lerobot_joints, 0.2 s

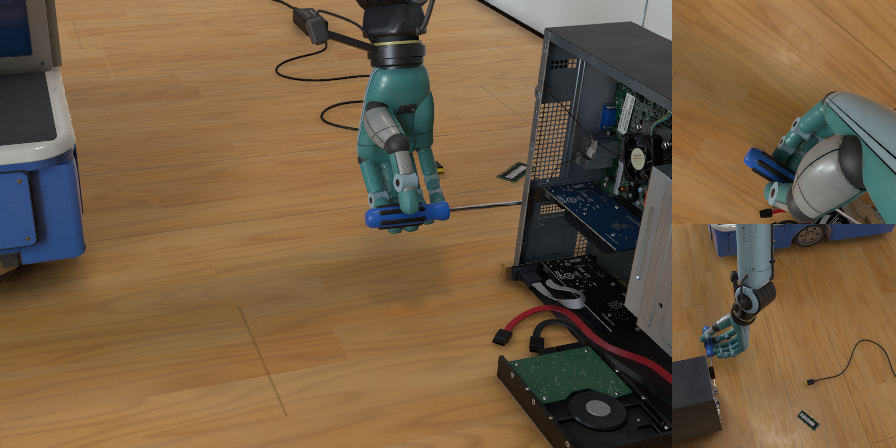R joints -85 84 37 36 -44 29 -54, 432 614 95, 84 -2 -55, -55 1 -84, 21, tips 18 37 148, 25 75 149, 5 76 149, -14 72 145, -32 73 130. Camera 1283 237 573, -83 29 -47, 32 95 3
{"j1.pos": -84.7, "j2.pos": 83.8, "j3.pos": 37.2, "j4.pos": 35.9, "j5.pos": -43.7, "j6.pos": 29.2, "j7.pos": -54.1, "grip.pos": 18, "thumb_x.pos": 17.8, "thumb_y.pos": 36.5, "thumb_z.pos": 147.9, "index_x.pos": 24.8, "index_y.pos": 75.1, "index_z.pos": 149.4, "middle_x.pos": 5.4, "middle_y.pos": 75.5, "middle_z.pos": 148.9, "ring_x.pos": -14.5, "ring_y.pos": 71.6, "ring_z.pos": 144.9, "little_x.pos": -32.4, "little_y.pos": 72.7, "little_z.pos": 129.9}

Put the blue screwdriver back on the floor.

{"j1.pos": -84.9, "j2.pos": 84.2, "j3.pos": 36.8, "j4.pos": 35.7, "j5.pos": -43.4, "j6.pos": 29.3, "j7.pos": -54.3, "grip.pos": 5, "thumb_x.pos": 17.3, "thumb_y.pos": 56.2, "thumb_z.pos": 141.9, "index_x.pos": 23.8, "index_y.pos": 63.0, "index_z.pos": 145.3, "middle_x.pos": 5.3, "middle_y.pos": 69.2, "middle_z.pos": 146.4, "ring_x.pos": -14.7, "ring_y.pos": 69.4, "ring_z.pos": 143.9, "little_x.pos": -32.3, "little_y.pos": 72.7, "little_z.pos": 130.0}
